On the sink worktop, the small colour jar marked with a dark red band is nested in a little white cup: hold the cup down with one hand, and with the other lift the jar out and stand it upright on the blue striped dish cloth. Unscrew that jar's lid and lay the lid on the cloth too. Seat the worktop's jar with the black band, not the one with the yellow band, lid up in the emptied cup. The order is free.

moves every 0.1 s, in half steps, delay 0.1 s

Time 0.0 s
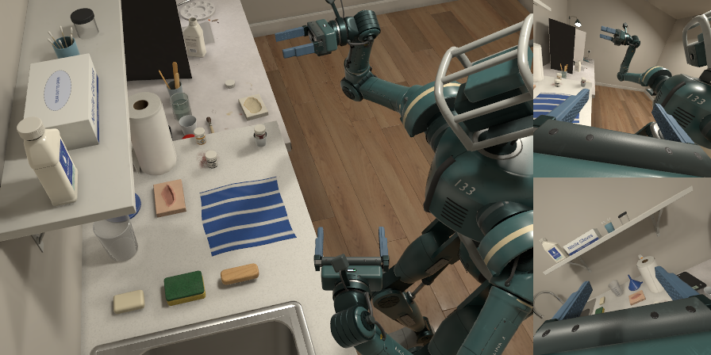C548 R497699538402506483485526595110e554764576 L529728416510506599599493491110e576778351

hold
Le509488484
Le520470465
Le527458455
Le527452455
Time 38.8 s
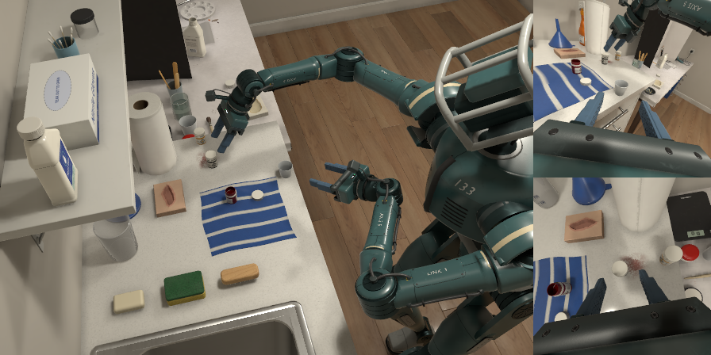C548 R447781537448583482467500595058e545745575 L518781503424528559562500579062e543760397

R500500500
R494510498
R484528491
R477540489
R475542488
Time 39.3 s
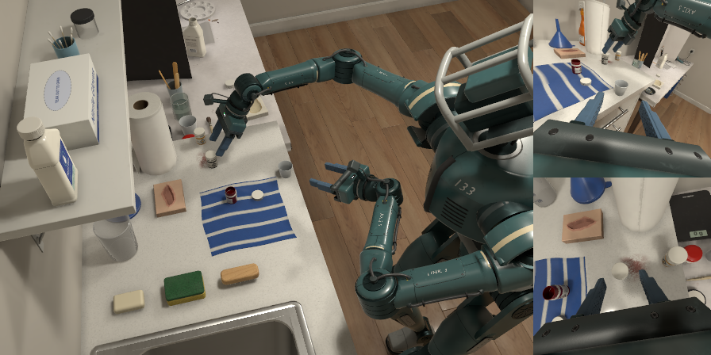C548 R444786536448584482467500594058e542747572 L518781503424528559562500579062e543760397

R479536489
R482528491
R488518493
hold
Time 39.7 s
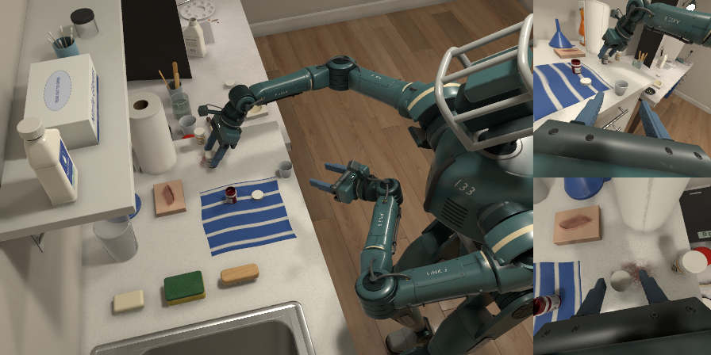C548 R440792534448584482467500594058e539749569 L518781503424528559562500579062e543760397

hold
hold
R500500500500500500460
R500500500500500500460
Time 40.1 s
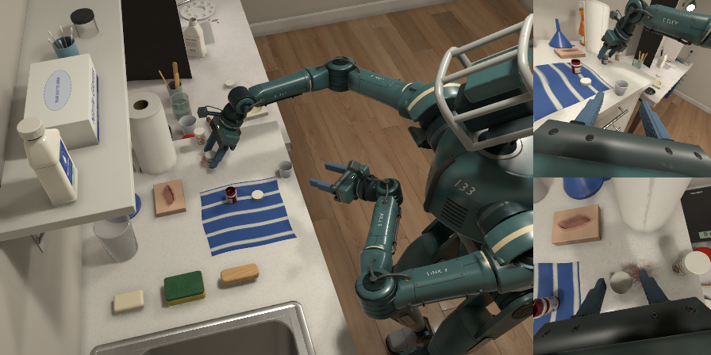C548 R440792534448584482467500594057e539749569 L518781503424528559562500579062e543760397

R500500500500500500460
R500500500500500500460
R500500500500500500465
hold
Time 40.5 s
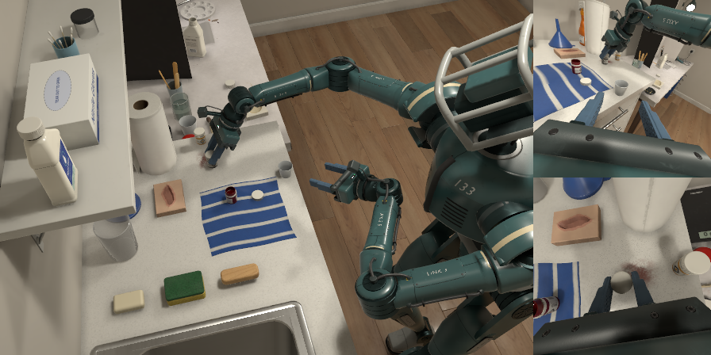C548 R440792534448584482467500594032e539749569 L518781503424528559562500579062e543760397

R500484500
R500456500
R510434497
R533428492e515470519
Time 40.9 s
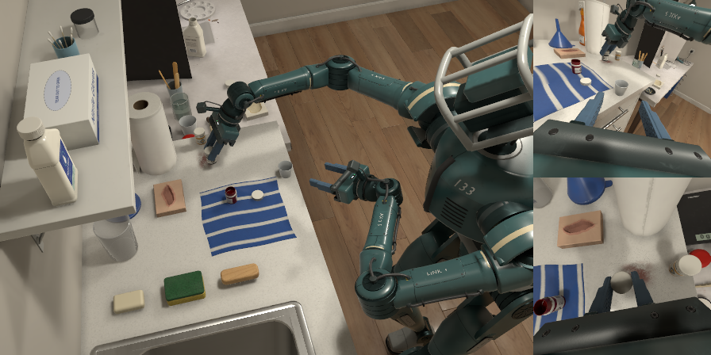C548 R441784533448583482467500594032e540746570 L518781503424528559562500579062e543760397

R559444489
R583472483
R597494478
R601500478
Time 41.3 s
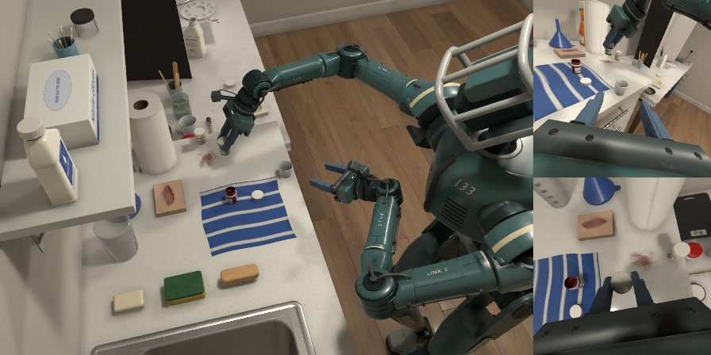C548 R457776530447583482467500595032e549743578 L518781503424528559562500579062e543760397

R601502478
R602502476
R597502478
R591502479
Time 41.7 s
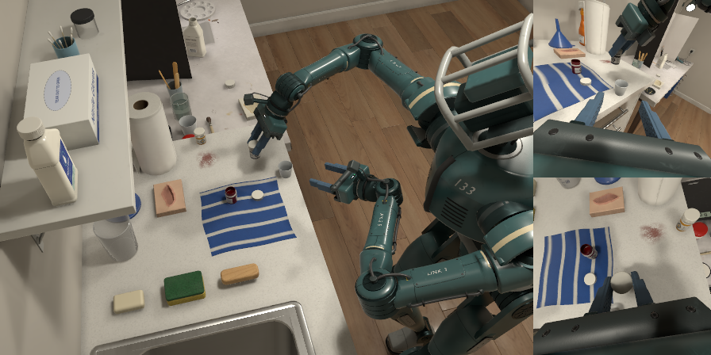C548 R476776525447583482467500595032e559742584 L518781503424528559562500579062e543760397

R581502481
R569504484
R549512489
R524524495
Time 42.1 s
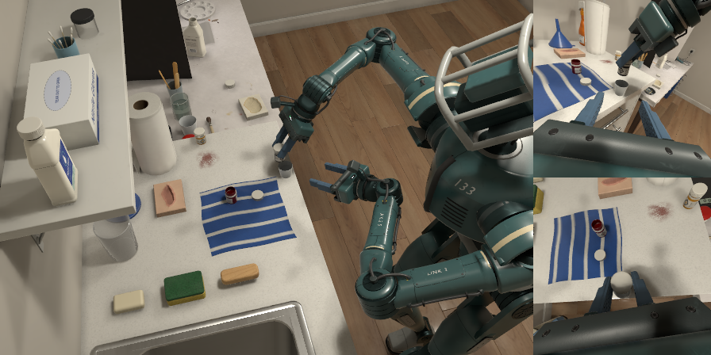C548 R493777521447583482467500595032e570740589 L518781503424527559562500579062e543760397

R506524498
R500512500
hold
R500500500
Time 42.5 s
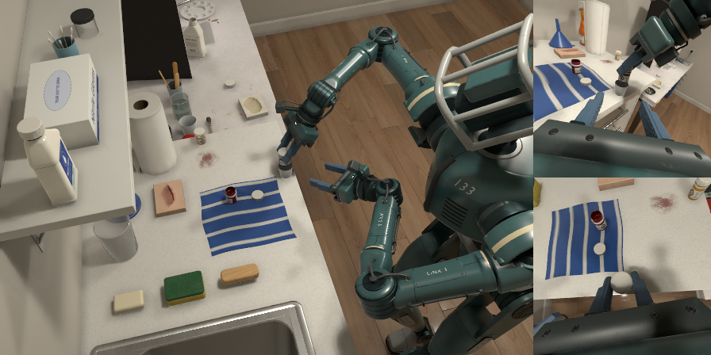C548 R494781521448583482467500594032e571740589 L518781503424528559562500579062e543760397

hold
R500504500
R500508500
R500514500
R500520500
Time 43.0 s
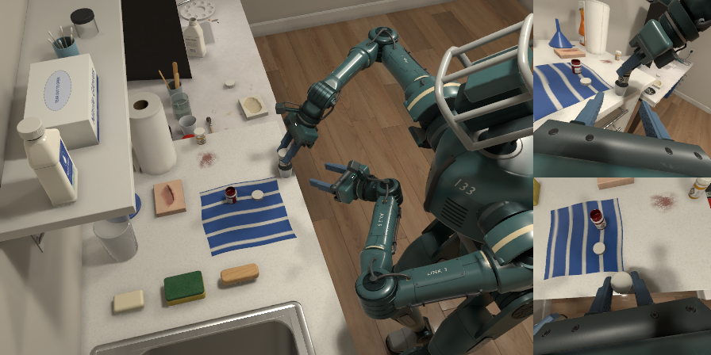C548 R494782521448583482467500594032e571740589 L518781503424528559562500579062e543760397

R500522500
R502518500
R500514500
R500512500
